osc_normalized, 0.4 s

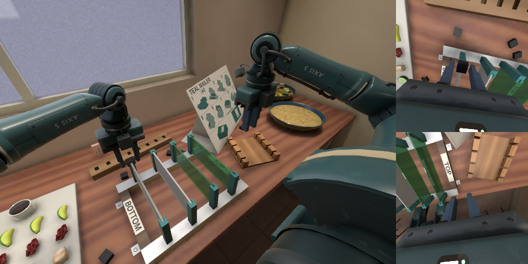R 337 -421 217, -1 1 -100, -1 -100 -1, 24. L 511 -98 124, 0 0 -100, -1 -100 0, 35. Base. Camera 99 -52 493, 65 -48 -59, -60 -80 0

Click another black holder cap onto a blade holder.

[0.000, 0.000, 0.000, 0.000, 0.000, 0.000, 0.56, -0.023, 0.081, 0.141, -0.001, 0.001, 0.013, 0.37, 0.000, 0.000, 0.000]
